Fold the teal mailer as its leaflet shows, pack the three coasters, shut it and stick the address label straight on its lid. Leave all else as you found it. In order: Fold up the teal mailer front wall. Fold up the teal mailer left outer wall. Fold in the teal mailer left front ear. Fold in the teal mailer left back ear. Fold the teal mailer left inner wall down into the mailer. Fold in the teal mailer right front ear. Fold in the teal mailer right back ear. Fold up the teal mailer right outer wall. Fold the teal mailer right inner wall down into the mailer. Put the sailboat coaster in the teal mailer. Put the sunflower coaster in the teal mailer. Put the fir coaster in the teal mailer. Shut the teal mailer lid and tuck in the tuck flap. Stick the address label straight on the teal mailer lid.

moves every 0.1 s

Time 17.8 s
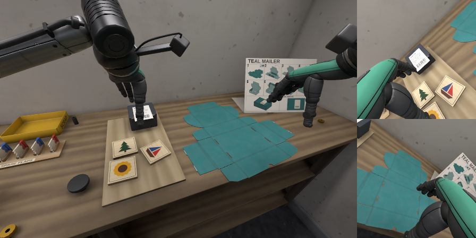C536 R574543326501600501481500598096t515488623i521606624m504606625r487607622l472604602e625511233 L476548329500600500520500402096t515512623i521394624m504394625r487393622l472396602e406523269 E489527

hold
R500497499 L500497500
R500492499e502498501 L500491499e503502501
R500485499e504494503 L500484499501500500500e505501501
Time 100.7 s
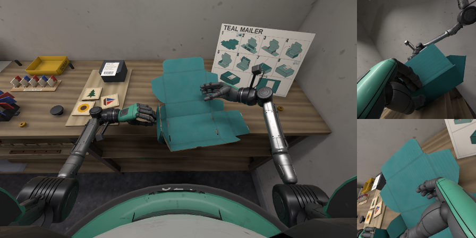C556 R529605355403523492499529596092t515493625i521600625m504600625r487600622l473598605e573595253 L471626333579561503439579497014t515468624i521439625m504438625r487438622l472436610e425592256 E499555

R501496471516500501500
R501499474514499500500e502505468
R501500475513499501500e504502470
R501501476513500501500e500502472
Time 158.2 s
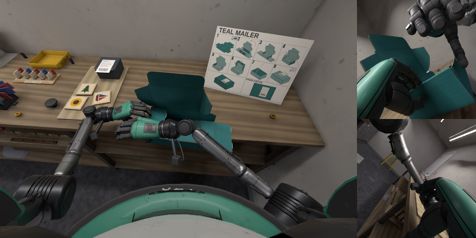C556 R459616308444581517417444495091t512492624i521598625m504599625r487600622l473598605e569597251 L465624336580560507440580495023t515472624i521435625m504434626r487434622l473433610e423591257 E499555

R507485496500516491500t503502500 Lm500514495
R511484496499516490500
R514487496499516489500t502501500 Lm500515495
R515490497499517489500
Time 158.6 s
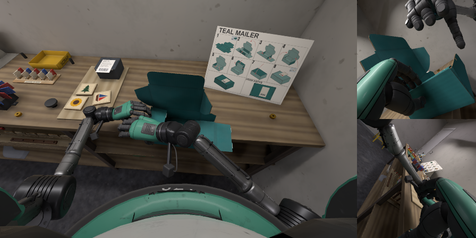C556 R464610306461588527411456515089t515495624i521598625m504599625r487600622l473598605e569598243 L465624336580560507440580495023t515472624i521435625m504434626r487434622l473433610e423591257 E499555

R514494500497517490500e492503482 Lm500515494
R514496502495517491500e498501494 Li500504499
R514498504494517492500e499500501
R515498506494517492500e498500504 Lm501515494
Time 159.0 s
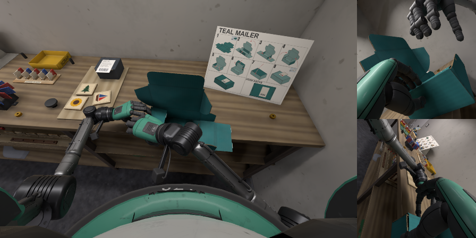C556 R471609306479594528413469539089t515495624i521598625m504599625r487600622l473598605e567599238 L465624336580560507440580496022t515472624i521435625m503434625r487434622l473433610e423591257 E499555

R515498508494517492500e496500507
R516498509494517492500e497500512
R516499510494517492500e500498519
R517500510494517492500e501497523
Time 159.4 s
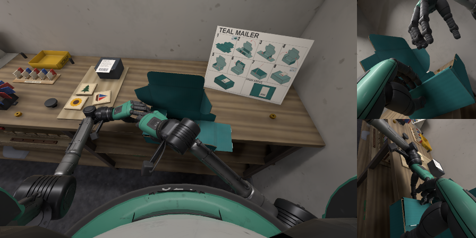C556 R479608309496597524423482561089t515495624i521598625m504599625r487600622l473598605e566599243 L465624336580560507440580496022t515472624i521435625m504434625r487434622l473433610e423591257 E499555

R517499511494517492500e498496522
R516500510493517492500e497496524 Li499503500m500515494
R516500510493517493500e497494524
R516502509493517493500e497494521
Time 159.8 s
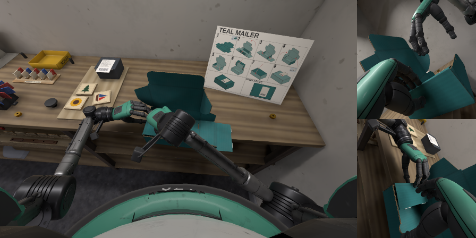C556 R487608313510598514439495579089t515495624i521598625m504599625r487600622l473598605e566597252 L465624335580560507440580496022t515472624i520435626m503434625r487434622l473433610e423591257 E499555

R517504509492517495500e497495516 Lm501516494
R517506509491517497500e500495516
R517509509491517497500e499497511
R517511509492518497500e496499504 Li501503499
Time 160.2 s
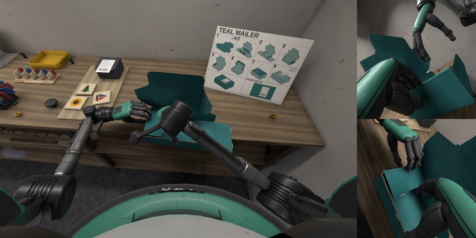C556 R494610315517599499460508591089t515495624i521598625m504599625r487600622l473598605e565595258 L465624335580560507440580496022t515472624i520435626m504434626r487434622l473433610e423591257 E499555

R517513508492518498500 Lm501516493
R516513508492516498500
R510509505494510498500
R503503503498504499500
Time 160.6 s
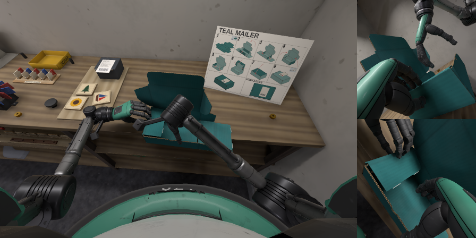C556 R500615317517598486479517596089t515495624i521598625m504599625r487600622l473598605e563595258 L465624336580560507440580495022t515472624i522435625m505434625r487434622l473433610e423591257 E499555

hold
hold
R499516502497500499500e503499502 Li499502499
R498531505494500499500e506497508
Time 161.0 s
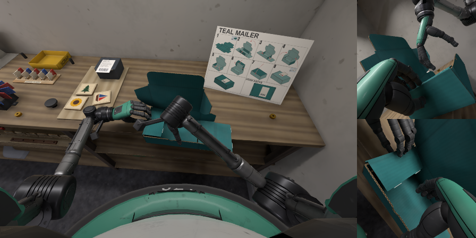C556 R499619317518597484479520596089t515495624i521598625m504599625r487600622l473598605e563595258 L465624336580560508440580495022t515472624i521435625m505434625r487434622l473433610e423591258 E499555

R498535506493500498500e504497508 Lm500516493
R499528507493500499500
R499522505495500499500
R499517505496500499500 Li500502500
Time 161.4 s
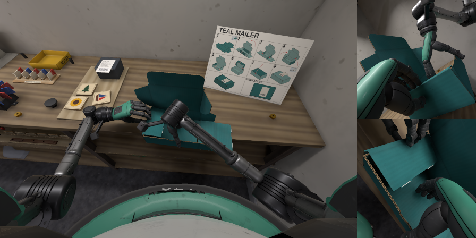C556 R499630319520595476480528594089t515495624i521598625m504599625r487600622l473598605e563594260 L465624336580560508440580496022t515472624i521435625m504434625r487434622l473433610e423591257 E499555

R499513505
R500511506498500500500 Lm500516493
R501510507498500500500t500504501
R501508507498500499500 Lm500516494
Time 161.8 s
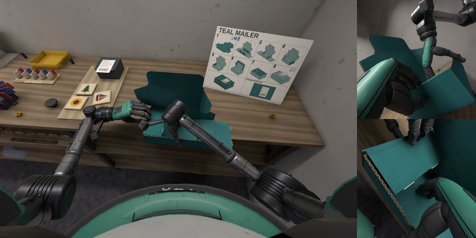C556 R499632321520594474479530593090t514492623i521595625m504599625r487600622l473598605e562594261 L465624336580560508440580495022t515472624i521435625m504435625r487434622l473433610e423591258 E499555

R502508505498500499500t501505502i500503500
Ri500506500
Rt502507502i500508499 Li500501500
Rt502509503i500509499
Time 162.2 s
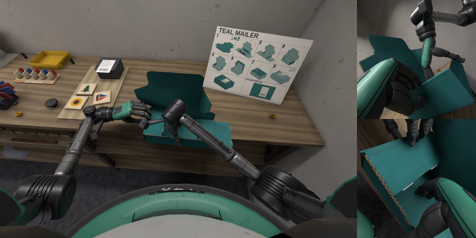C556 R499632321519595474479530593090t514490623i521593626m504599625r487600622l473598605e562594262 L465624336580560508440580496022t515472624i521435625m503435625r487434622l473433610e423591258 E499555

Rt502510502i500510498 L499506501498501502500
Rt502511503i501511498 L501503500498507502500
Rt501508502i500509498m500499500r500498500l500499500 L503499499498513503500t500502500i500498500m501512494r500498500l500497500
Rt501508502i500503499m500498500r500494500l500496502 L504499499499513507500t500506500i500493500m502506496r500494500l500493500
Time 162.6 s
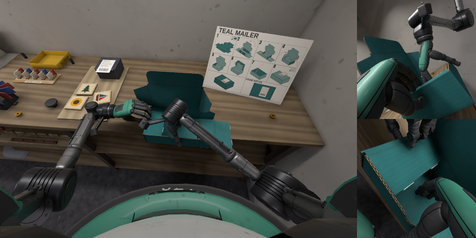C556 R499632321519595474478530593090t514491624i521594627m504598625r487598622l473597606e562594262 L466623335578562499438578502021t514473625i521435625m503441622r487433622l473431610e423589262 E499555

Rt501512503i500500499m500497501 L505500499499509512500m502502497e492495504
Rt501512503 L507500499500505516500t501505500m501499499e489498496
Rt501512503i500501500m500499500 L507500500501502518500t501502500m501496501
Rt501512503i500501501 L507500501502501518500m500494502
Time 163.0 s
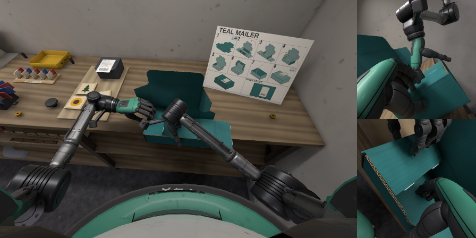C556 R499632321520595474479530593090t514490624i520594626m504596626r487594622l473594607e562594262 L468623334563578495422563507030t515479625i521429625m505439621r487428622l473426610e420588262 E499555

Rt501510502 L506501501503500518500t501499500m500492503
Rt501509502i501502500m500501500 L506502501505499517500m500492503
Rt501510502i501502499 L505502501507497516500m500493503
Rt501508502 L504504501509496515500t500498500m500494503
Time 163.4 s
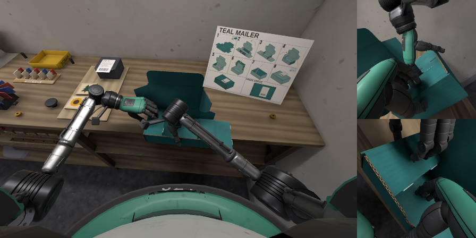C556 R499632321519595474479529593088t514491624i520593626m504596626r487594622l473594607e562594262 L469623334542591503410542509035t515479625i521429625m505430624r487428622l473426610e416588258 E499555

Ri500503499 L504505501509496514500
Rt501506502i500504500 L503505501506498509500
Rt501505502m500501500 L501504502502499504500m499499500
Rt501505502 Lm499501499
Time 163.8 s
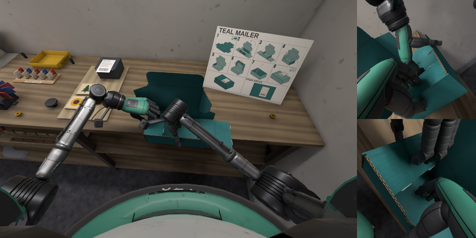C556 R499632321519595474479530593093t514487623i520594627m504597626r487594622l473594607e562594262 L470623334532594511406531509036t515479625i521428625m504427626r487428622l473426610e414588255 E499555

Rt501509502i501503499
Rt501517504i500499500m500498500 L500505503500500501500t499498499
Rt501526505i500494501m500495500 L500506504506499503500m500501500
Rt501528504i500492501m500494500 L501508504512497506500
Rt502521503i500495501m500498500 L501508504515496507500i500503500
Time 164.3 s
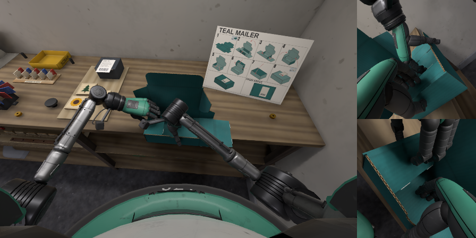C556 R499632321519595474479530593081t513497625i520593627m504593626r487594622l473594607e562594262 L470624335529594519404527510035t515478624i521427625m504428625r487428622l473426610e413589252 E499555

Rt502512502i501498500m500501500 L501507505516495507500t500495500r500504500l500504500
Rt502504501i501502500m500503500 L501508506516496507500t501493499i500504499m500501499r500505500l500505500
Rt501500500i501503499m500503500 L501508507516496507500
Rt501499500i501504499m500503500 L500508508517497506500
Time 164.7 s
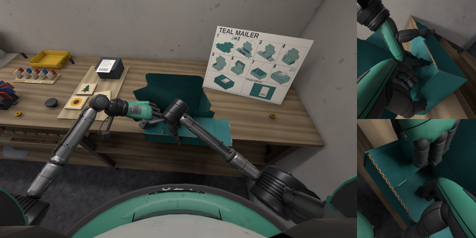C556 R499632322520595474479530593079t514499626i520592627m504595626r487594622l473594607e562594262 L470626337518589541402515510033t516476624i521427625m504429624r487432622l473430610e412590245 E499555

Rt501499500i501505499 L500508509518498504500t499495499
Rt501499500i501506499m500502500 L500508509518498503500
Rt501499500i501507499 L500508509518498503500
L499508509518498503500
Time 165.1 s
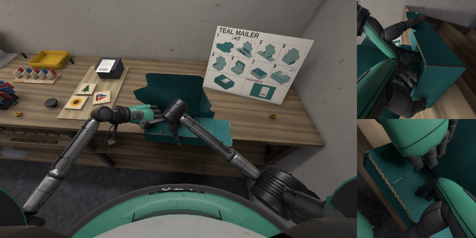C556 R499632322520595474479530593084t515495625i520591626m504597626r487594622l473594607e562594262 L470627339512577562401508510031t516475624i521428625m504429624r487433622l473431610e412591237 E499555

Rt500502501 L499508510518499503500t499494499i500505500m500501500
Rt500504501i501505500m500499500 L499508511518499503500t500493499
Rt500506501 L499508511516498503500t500493498i500506499m500502500l500501500
Rt500509502i501502500m500498500 L499506508511498502500t500492498i500507499m500502500r500501500
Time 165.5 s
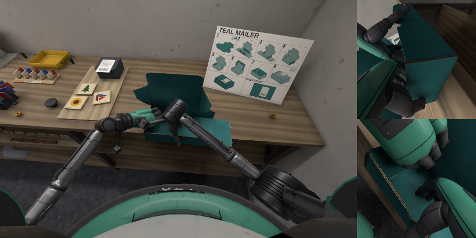C556 R499632322520595474479530593084t515496625i520592627m504597626r487594622l473594607e562594262 L470629343508561579400502509027t515472623i521430625m504430624r487433622l473431610e414592232 E499555

Rt500510502i501501500m500498500 L499504506t500491498i500507499m500503500
L499503504501500501500t500491498i500507499l500501500
Rt500507501 Lt500490498i500507499m500502500r500501500l500502500
Lt501488497i500508498m500503499r500502500
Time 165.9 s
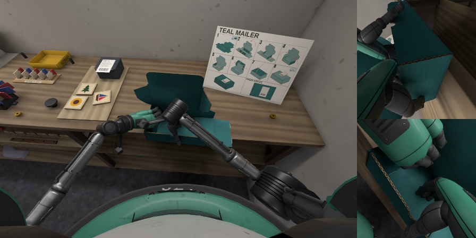C556 R499632322520595475479529593080t515499626i519593627m504595626r487594622l473594607e562594262 L470629344507557582400500509022t514470623i521432625m504433624r487434622l473432610e414593231 E499555

Ri502500500 Lt502487497i499509498l500502500
Rt500503500i502501500 Lt502486497i499509498m500503500r500502500
Rt500502500i502502500m500501500 Lt502488497i499508498l500502500
Ri502501500m500499500r500499500 Lt501490498i500505499r500502500
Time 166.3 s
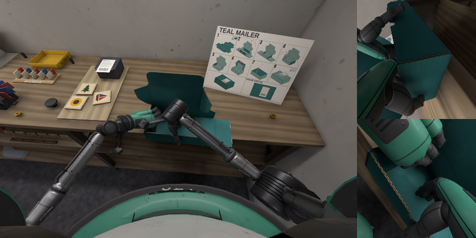C556 R499632322520595475479529593077t515501626i519592627m504595626r487594622l473594607e562594262 L469629344507557582400500509017t515468623i521435624m504437624r487436622l472434610e414593231 E499555

Rt500499500i502503499m500500499r500498500l500499500 Lt501491498i500505499r500501500
Rt500498499 Lt502483494i500510497m500502499
Rt500497499i502504499m500501500 Lt503481493
Rr500499500l500499501 Lt503479492i499513496m501504499r500502500l500502500
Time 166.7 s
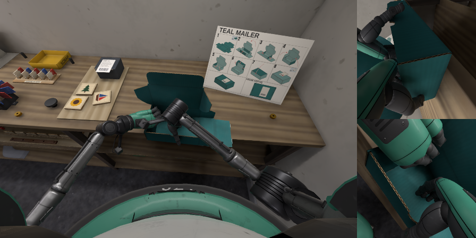C556 R499632322520595475479529593080t515499625i519592626m504595625r487592622l473593607e562594262 L469629344507557582400500509015t515467623i521435625m504438623r487437622l472435610e414592231 E499555

Ri502505500m500503501r500507500l499506498 Lt503479492
Rt500497499i502507499m500503500l500504498 Lt503478492i499514496m500504499
Ri502508499l500505498 Lt503476491i500515496
Ri503509499 Li500515495
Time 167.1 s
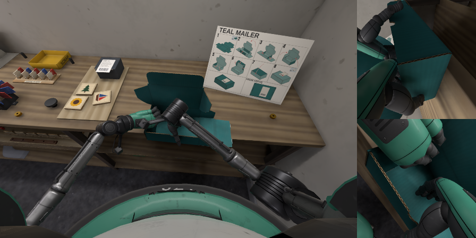C556 R499632322520595475479529593085t515496624i519593626m504598625r487599622l472599605e562594262 L469629344507557582400500509014t515467623i521436625m504439624r487439622l472437610e414592231 E499555

Ri503510499l500501500 Lt504474490i500516495
Ri504511498 Lt504473488i499516494m501504498
Ri504512497 Lt504472488i499517494
Rt499500501i504513497
Ri505513497
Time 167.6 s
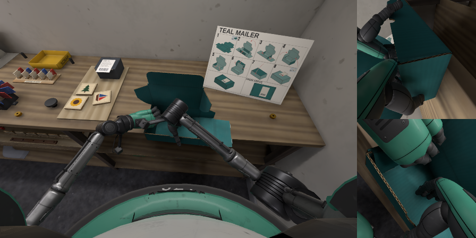C556 R499632322520595475479529593087t515494624i520594626m504598625r487599622l473598606e562594262 L469629344507557582400500509014t515467623i521436625m505439623r487439622l472437610e414592231 E499555

Ri505514497
Ri505515496
Rt500504500i505515496
Ri506515496
Rt500504500i505515496
Rt499502500i505515496
Ri505516496
hold
